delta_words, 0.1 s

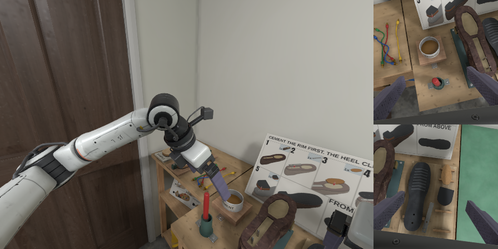R 305 295 131, 40 87 30, 61 0 -79, 128. L 63 288 363, 42 86 28, 54 1 -84, 128. Base. Head 26 18. Camera 1323, 0 30 95, 100 0 0

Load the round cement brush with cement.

R left 1 away 1 tipaway 0 L left 1 tipaway 0 B500500489
